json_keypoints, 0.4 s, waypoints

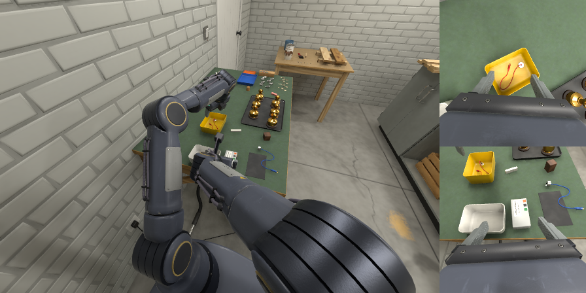R 412 221 970, 72 14 -68, 19 -98 1, 110. L 662 389 1003, 28 40 -87, 91 -40 11, 80. Camera 45 39 1464, 62 32 -72, 45 -89 0
{"right": {"points": [326.1, 204.4, 1052.4, 399.7, 284.5, 970.1, 424.7, 157.2, 970.8]}, "left": {"points": [627.6, 340.5, 1107.4, 707.0, 368.8, 1008.6, 616.3, 408.5, 997.3]}}

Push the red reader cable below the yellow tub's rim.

{"done": true}
